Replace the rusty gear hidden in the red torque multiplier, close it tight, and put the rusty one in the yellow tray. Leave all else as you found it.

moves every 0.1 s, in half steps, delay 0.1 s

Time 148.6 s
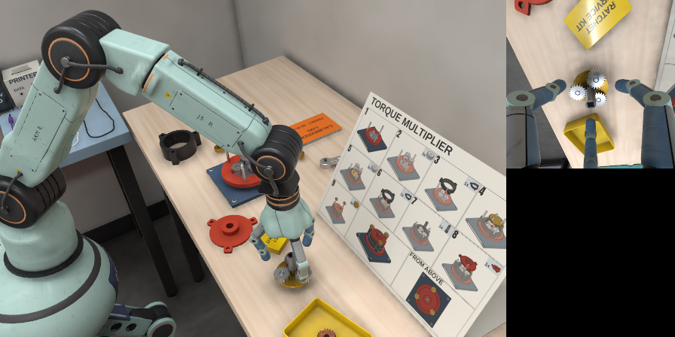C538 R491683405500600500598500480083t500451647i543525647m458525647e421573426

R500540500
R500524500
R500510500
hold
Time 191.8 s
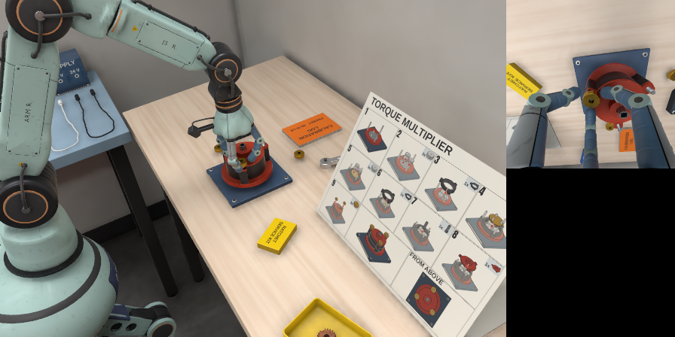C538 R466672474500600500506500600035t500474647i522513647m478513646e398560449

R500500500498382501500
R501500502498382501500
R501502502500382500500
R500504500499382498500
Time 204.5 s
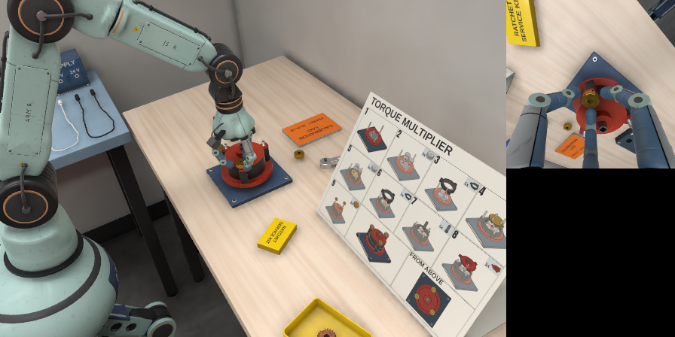C538 R466672474500600500434500575034t500475646i522513646m478513646e399560449

R500502500500382500500
R499502503498382501500
R501502502499410498500t500504500i496498500m504498500
R500502500500456500500
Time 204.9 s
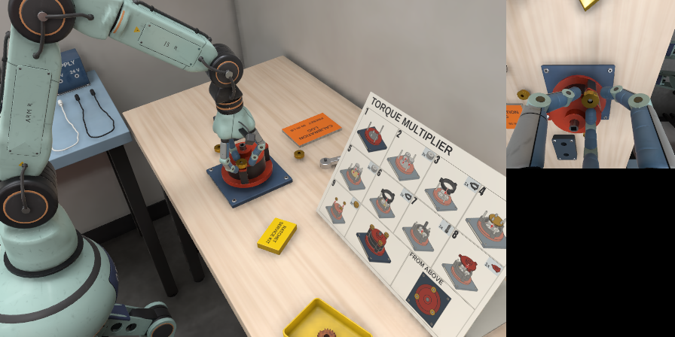C538 R466673475500600500400500497034t500475646i522513646m478513646e399560449

Rt500504500i496497500m504497500
Rt500504500i496497500m504497500
Rt500502500i496497500m504497500
Rt500499500i499500500m500499500
Rt500508496i489494494m511494494
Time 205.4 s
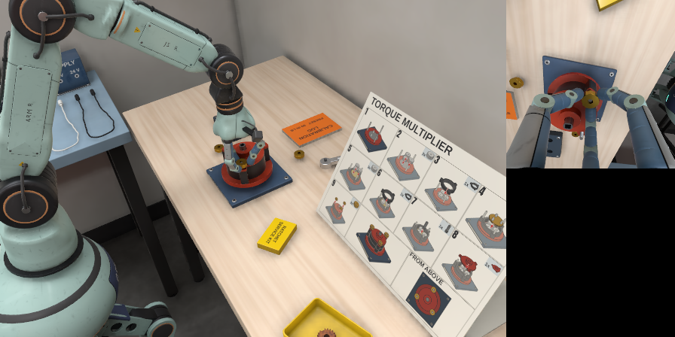C538 R466673474500600500401500487024t500479647i517510647m483510647e399560449

R500502500500526500500t500518492i479488487m521488487
R500500500500574500500t500524487i472484480m528484480
R500500500500608500500t500522488i473485481m526484481
R500500500502618499500
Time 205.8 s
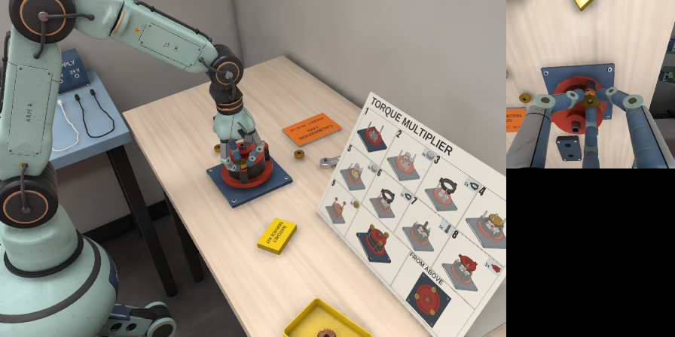C538 R466673474500600500403500523021t500481646i516509646m485510646e399560449

R500498500502620499500
R500498500500620500500t500521489
R500498500500620500500
R500498500500618500500
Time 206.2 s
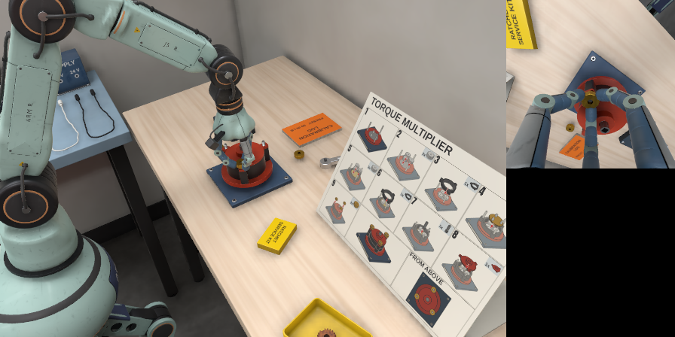C538 R466673475500600500457500590021t500481645i516509646m485510645e399560449

R499498498502618499500
R499500498502620499500
R499500498503620501500
R500498500501618502500
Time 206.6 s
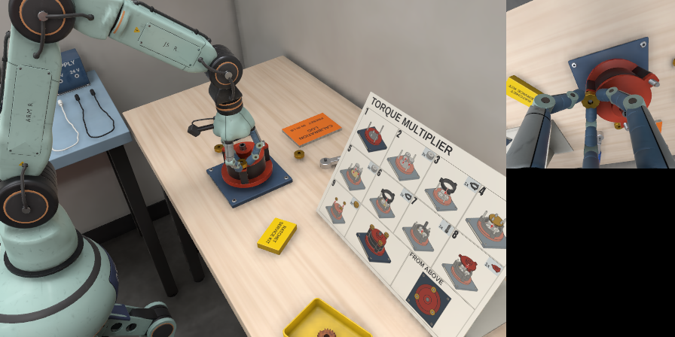C538 R466673475500600500544500590021t500481645i516509646m485510646e399560449

R500498500500618500500m525483482
R499500498502618499500
R499498498502620499500
R500498500500620500500
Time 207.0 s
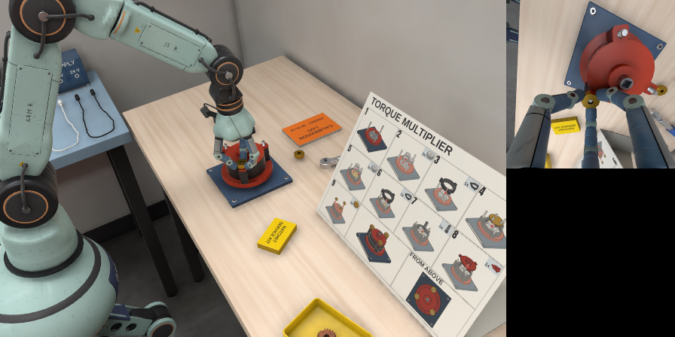C538 R466673474500600500598500521021t500482645i516509646m485510646e399560449

R498500501500616500500
R497500499502616499500
R499498498502618499500
R500498500502618499500
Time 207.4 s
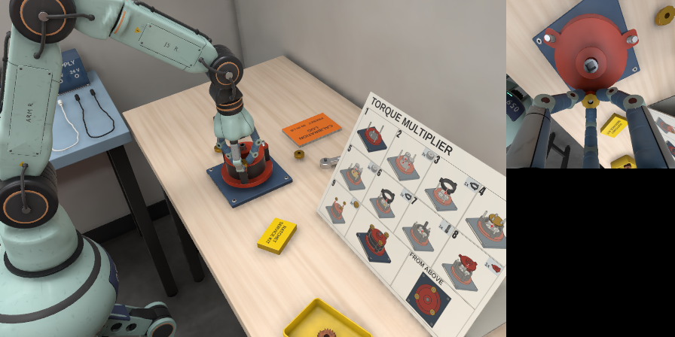C538 R466673474500600500578500437021t500481645i516509646m485510645e399560449

R498500501502618499500
R498498501500618500500
R500498500501618502500
R500500500502618499500
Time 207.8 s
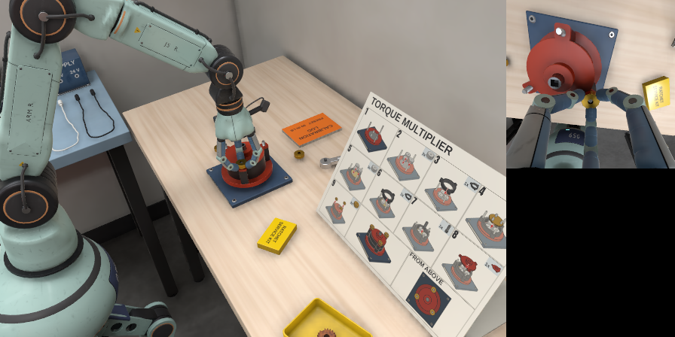C538 R466673474500600500499500400021t500481645i516509646m485510646e399560449

R498500501502618499500
R498498501500618500500
R500498500500590500500t500511495i485493492m513490492
R500500500500546500500t500501500i499500500m501500500
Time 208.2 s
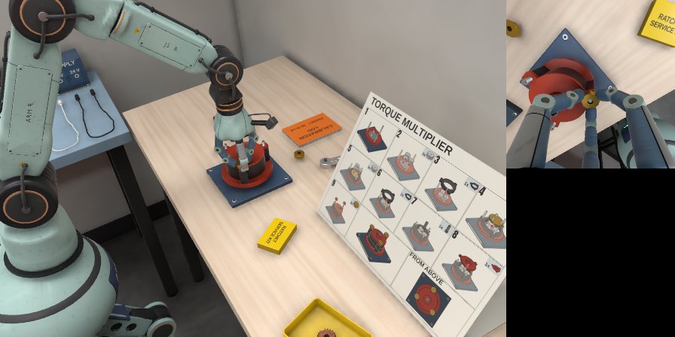C538 R466673474500600500424500436021t500481646i516509646m485510646e399560449

R500498500500486500500t500498500i502501500m498501500
R500496500500426500500t500496500i503502500m497502500
R499496498498392501500
R499498498498382501500
